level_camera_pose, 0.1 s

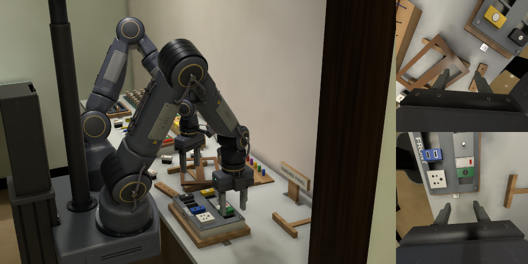R 84 705 1208, 0 100 0, 91 0 41, 54. L -44 721 1532, -1 100 0, -64 -1 -77, 60. Base. Camera 1576, -1 36 93, 100 2 0
R521676552500600500591500541054 L489680633499600500436499423060 B500500500

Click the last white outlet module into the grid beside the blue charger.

L490680649500600500450500413060
